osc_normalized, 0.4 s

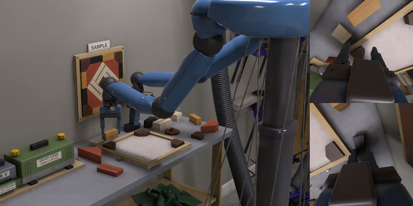R 656 -1 46, 3 12 -99, 95 -31 0, 29. L 604 213 73, -1 0 -100, -75 -67 1, 64. Base. Camera -868 1646 852, 61 -73 -30, -76 -64 0

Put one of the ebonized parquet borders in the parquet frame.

[-0.031, 0.010, 0.122, 0.000, 0.001, -0.093, 1.00, 0.000, 0.000, 0.000, 0.000, 0.000, 0.000, -0.37, 0.000, 0.000, 0.000]
